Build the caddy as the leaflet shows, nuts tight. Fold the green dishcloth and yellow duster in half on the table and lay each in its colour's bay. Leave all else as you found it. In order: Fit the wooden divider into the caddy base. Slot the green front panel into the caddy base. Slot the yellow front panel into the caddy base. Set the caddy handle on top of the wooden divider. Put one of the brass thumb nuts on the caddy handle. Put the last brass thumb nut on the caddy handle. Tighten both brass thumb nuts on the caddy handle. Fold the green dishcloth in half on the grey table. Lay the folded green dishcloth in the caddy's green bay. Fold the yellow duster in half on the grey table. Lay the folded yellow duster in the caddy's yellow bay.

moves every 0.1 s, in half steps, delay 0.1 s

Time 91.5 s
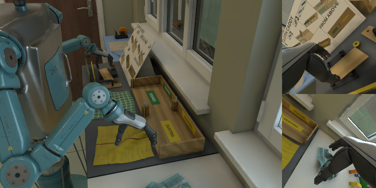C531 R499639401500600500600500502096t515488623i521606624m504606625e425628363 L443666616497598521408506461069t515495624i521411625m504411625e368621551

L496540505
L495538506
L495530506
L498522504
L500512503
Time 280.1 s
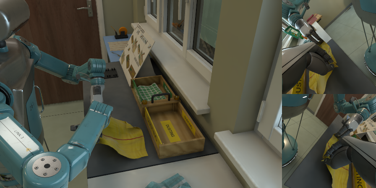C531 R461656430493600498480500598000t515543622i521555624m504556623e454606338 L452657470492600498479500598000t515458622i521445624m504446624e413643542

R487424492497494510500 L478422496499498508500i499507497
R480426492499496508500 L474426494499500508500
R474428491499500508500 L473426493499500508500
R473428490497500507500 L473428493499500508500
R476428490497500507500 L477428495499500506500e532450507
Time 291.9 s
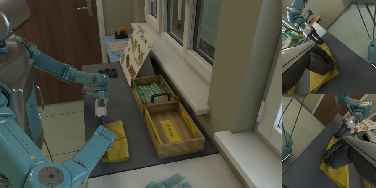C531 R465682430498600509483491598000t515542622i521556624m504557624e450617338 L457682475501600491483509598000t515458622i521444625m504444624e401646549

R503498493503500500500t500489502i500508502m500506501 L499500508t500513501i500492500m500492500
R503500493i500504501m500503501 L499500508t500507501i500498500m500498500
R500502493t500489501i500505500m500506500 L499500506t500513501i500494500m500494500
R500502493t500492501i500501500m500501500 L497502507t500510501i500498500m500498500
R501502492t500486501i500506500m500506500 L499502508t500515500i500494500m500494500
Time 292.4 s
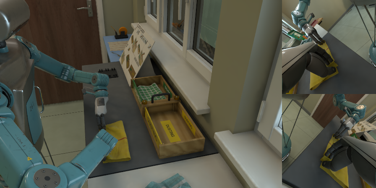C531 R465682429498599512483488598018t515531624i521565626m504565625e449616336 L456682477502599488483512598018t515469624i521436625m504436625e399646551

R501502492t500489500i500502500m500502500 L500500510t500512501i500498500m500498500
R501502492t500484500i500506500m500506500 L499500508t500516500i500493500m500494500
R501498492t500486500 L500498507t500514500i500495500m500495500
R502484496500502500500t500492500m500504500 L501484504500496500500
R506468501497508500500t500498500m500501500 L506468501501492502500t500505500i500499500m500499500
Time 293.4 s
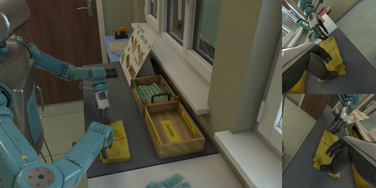C531 R470674429500600507510493599038t515520625i521572626m504572625e449613334 L461674479503600494456507590039t515481625i521427625m504428625e400644551

R533490518494572502500 L538490495505430504500
R533494516497572502500 L536496496502430503500
R532500514497572502500 L535500497502430503500
R531504512498572501500e522532548 L532506497502428503500
R531508512500570500500e523532553 L530510498501430502500
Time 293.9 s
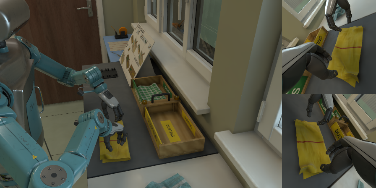C531 R479672433500600500572500570036t515521624i521572626m504572625e454621344 L471671478500600499409501541036t515479625i521427625m504428625e406651538

R528510512500568500500e522534558 L529510499500432500500
R525512511500564500500e519534560 L527510500502436499500
R519508509500550500500 L522508499502450499500
R512506506500534500500 L513508498500466500500
R507504503500518500500 L507504500500482500500
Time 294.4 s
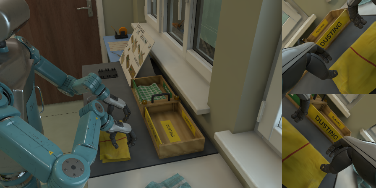C531 R485674436500600501597500525036t515521624i521572626m504572625e458627356 L478674478500600500400500490036t515479625i521427625m504428625e409654527

L503502500
hold
hold
hold
R502516499 L502516499
R502532496497500500500 L502532496
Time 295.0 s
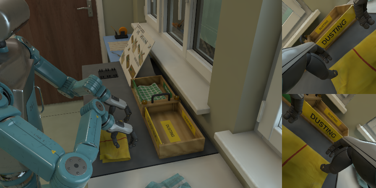C531 R486674436500600501598500518036t515521624i521572626m504572625e459629358 L479674478500600500402500482036t515479625i521427625m504428625e410655524

R502534496 L502534496
R502528499500500500500 L502528499
R500524500 L500524500
R500520500t500502500i500497500m500497500 L500522500t500497500i500502500m500503500
R497512500m500499500 L497512500m500501500
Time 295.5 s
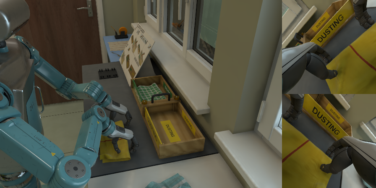C531 R487682436500600500598500518036t515521624i521572626m504572625e456632358 L479682477500600500402500483036t515479624i521427625m504428625e407657524

R496506498t500506499i500495499m500498499 L496508501t501492498i500504499m500502499
R494506499t501512498i500492498m500496499 L496508501t500496500i500504500m500503500
R494506499t501515497i499489498m500495499 L494508499t501496500i500502500m500501500
R496504498m500495499 L494508499t501491499i500504500m500502500
R496504498t501511497i500494498m500496499 L493508500t502485497i500509498m500505499
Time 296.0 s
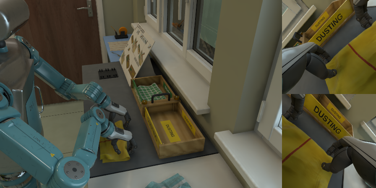C531 R485683436500600500598500518022t515529623i521563624m504567624e456632358 L478682477500600499402500483029t515475624i521432625m504431625e406657524

R496502498t501507499i500495499m500496500 L493508500
R494502499m500496500 L496506501t502487497i500507498m500505499
R494502499t500504500i500497500 L496506501t501491497i500505499m500504499
R494502499t500504499i500496499m500496499 L494504499t501493498m500504499
R493502497t500504499i500496499m500496499 L494504499
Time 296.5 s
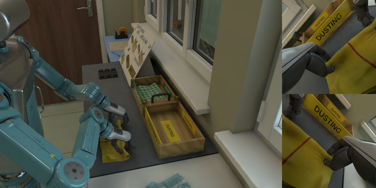C531 R484683435500600500598500518004t516540621i521557623m504562624e456633357 L476683477500600500402500483008t516462621i521441623m504437624e405658524

R493502497t500504499i500495499 L493502500t500496500i500503500m500503500
R492502499m500497500 L493502500
Rt500504499 L493502500t500496499i500505499m500503500
Rt500505499i500494499m500497500 L494504499t500495499i500506499m500504500
R497500500i499493498 L497502500i499506498
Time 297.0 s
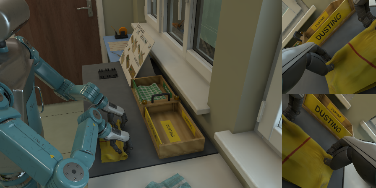C531 R483683435500600500598500517000t516542621i521556624m504558624e455633357 L475683476501600500402500483001t516458621i521442624m504440624e404658525

R497492500t500506498m501497499 L497492500t500495498i499507498
R499480498t500507497i499492497m501497499e509486499 L497480500t500494498i499508498m500503499
R506464501500498500500t501507498 L503462500500498500500
R513450501500496500500 L507450500500496500500
R518440502500494500500 L510440497501494502500t501492497i500507497m500502499e536480489
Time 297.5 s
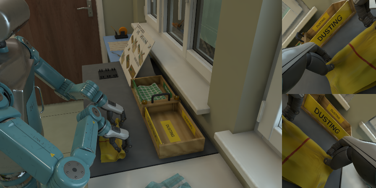C531 R483679435500600500598500518000t516541622i520556624m505556623e457631357 L475679476500600500402500482000t516458622i520443624m504444624e406657524

R521434502500494500500t501508497m500498499 L513436498501494502500e546468496
R518442502 L512442499500496500500e549464507
R514454502500496500500 L509454499500496500500m500502500e540466511
R508474501 L506474501e523478508
hold
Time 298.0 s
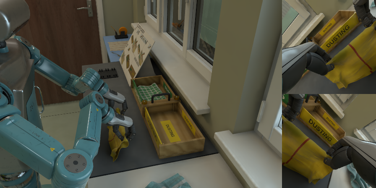C531 R487664435500600500597500522000t516542622i520556624m505556623e461624357 L478664476500600500403500478000t516458622i521443624m504445623e417650524

hold
hold
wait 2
R517496503500500497500 L517496503500500497500e511486509
R536492506 L536490506e526470519
R557486511501500494500 L560486511501500494500e536454523
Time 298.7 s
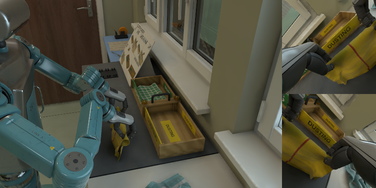C531 R489663436501600500597499523000t516542622i520556624m505556623e461623357 L479663476501600500403501477000t516458622i521443624m504445624e418648525

R572482515501500492500 L572482515501500492500e534454517
R579480515503502490500 L579480517503500490500e531462505
R580480516503500490500 L580482516502500489500e525470494
R579488515503500488500 L580488516502500486500
R578496516504500485500 L578496516504500485500
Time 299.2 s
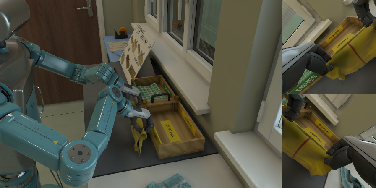C531 R507658439507600501597493522000t516542622i520556624m505556623e464620361 L498658480507600502403507477000t516458622i521443624m504445624e427637527

R573510516504500482500 L575508515504502482500
R570518516505500479500 L570518516505502479500
R564528513505500477500e501516519 L565528515504500478500
R559532514505500477500e498516518 L558532512504500478500
R553534512505500479500 L551534510505500479500
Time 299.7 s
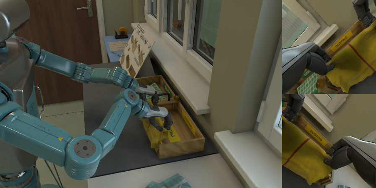C531 R527661444523597505595477522000t516542622i520556624m505556623e465622367 L518661484523597506405523478000t516458622i521443624m504445624e430635524

R545536512504500482500 L547536511503500480500
R544538510504500485500 L544538510503500483500
R543536511503500488500 L543536509502500486500
R537532508503500490500 L537532508501500492500
R532526507 L532528507501500494500
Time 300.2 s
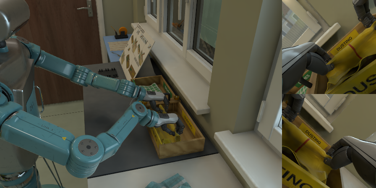C531 R540670447537593508590463521000t516542622i520556624m505556623e465627374 L531670487537592509410538479000t516458622i521443624m504445624e430637519

R529524506500500497500 L529524506
R527524507500500497500 L529522506
R526524506 L527522507
R523520505m500498500 L523520505
R514512502t500503499i500495499m500500501 L514512502t500497499i500504499m500499500
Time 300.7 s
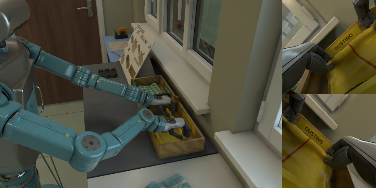C531 R548676449539591509589460521000t516542622i520556624m505556623e464629381 L539676489539592509411540479000t516458622i521443624m504445624e433634512

R506504501t500495501i501502500m499504501 Lt499505501i500498500m500495501
R500502500t499490502i501507501m499507501 L498502501t499511502i500494501m500493501
Rt499489502i500508501 L497502500t499511502m500494501
R498500501t500493502
R497498500t500494501i500502500 L499498498
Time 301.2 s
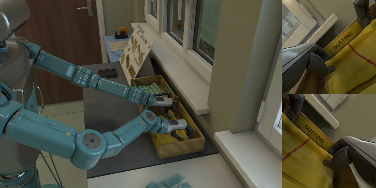C531 R550678449540591509589459520011t515535623i521561625m504561625e464630383 L541678490539591509411540479011t515465623i521439625m504439625e434633510

R494488499t500495501 L494488499t500505501
R490474497t500495501 L492474499t500505501
R488460497498500504500t500498501e511476477 L486460498500500503500t500502501e501494529
R481452494497500510500t500501500 L480450497499500508500t500499500
R468440493497500517500 L468440493496502515500
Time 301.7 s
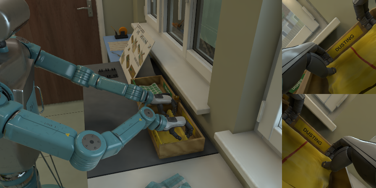C531 R548672449538592508590461521019t515529625i521563625m504563625e466626379 L538672489538592509410539479018t515471624i521438625m504438625e434633516

R453430489496500522500 L455430488495500521500
R441428486495500523500 L441428486495500523500
R431436483493500525500e508458467 L431436483494500526500
R427446484493500525500e505462469 L427448484496500525500
R430454484495500523500 L430456484496500522500
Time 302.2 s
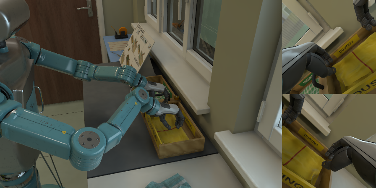C531 R535657445522597505595478522018t515530624i521563625m504563625e468618372 L525656486522597505405522478017t515469624i521438625m504438625e434630522

R445468488497500517500 L445466488496500518500
R461478491497500512500 L461478491497500512500e503490508
R479490495 L480490497
L494496499
L500500500
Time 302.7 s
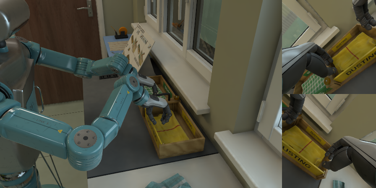C531 R521649442509600501597491523018t515530624i521563625m504563625e468613367 L512649483509600502403510478017t515469624i521438625m504438625e434628525

hold
hold
hold
R484496492t500497500i500503500m500503500 L482496498t500503500i500496500m500496500
R467490482t500492500i500508500m500509500 L464492494t500509500i500491500m500491500
R453488475t500486500i500513500m500514500 L450488492t500514500i500486500m500486500
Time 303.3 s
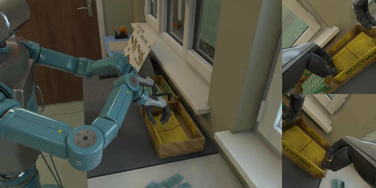C531 R520649442509600501597491523019t515530624i521564625m504563625e468613366 L511649483509600502403509478018t515470624i521437625m504437625e433628525

R449488473t500483500i500517500m500517500 L445486492t500517500i500483500m500483500e494500522
R447488471t500486500i500514500m500514500 L444486494t500514500i500487500m500487500e495490528
R449488473 L443488492i500492500m500492500e495494521
R447486471 L443486492
R449488473 L443488492500500503500
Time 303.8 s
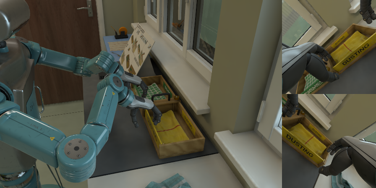C531 R507645435509600502597491522058t515511625i521583625m504584625e465613357 L497645481510600502403510478058t515490624i521417625m504417625e431629531

R453488475e489488471 L449488494
R460492479 L459492495
R479494488 L475496496
R493498497
hold
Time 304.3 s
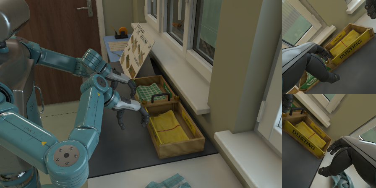C531 R496642429509600502597491522060t515509625i521584625m504585625e462611350 L485643479509600502403509478060t515491624i521416625m504416625e429631532

hold
R500500500
hold
hold
hold
